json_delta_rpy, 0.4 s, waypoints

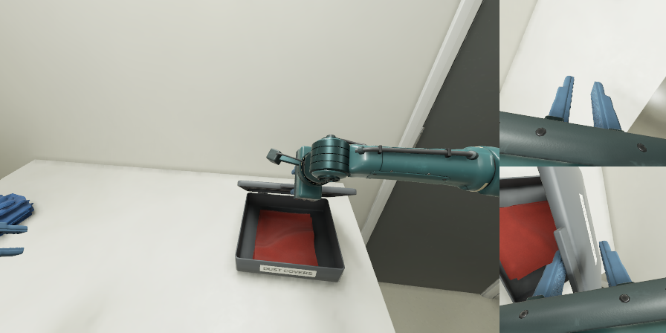R 535 -225 1091, 66 -6 -75, 72 -25 65, 42. L 419 316 1144, 51 -42 -75, -83 0 -56, 24. Base. Head -11 34. Camera 116 -18 1449, 81 -16 -57, -20 -98 0

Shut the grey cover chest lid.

{"right": {"position": {"x": -19.3, "y": 8.2, "z": -23.3}, "rotation": {"roll": -0.1, "pitch": 0.0, "yaw": 0.0}}, "left": {"position": {"x": -0.1, "y": -0.1, "z": 0.2}, "rotation": {"roll": 0.0, "pitch": 0.5, "yaw": 0.0}}, "head": {"pan": -0.1, "tilt": 0.2}}
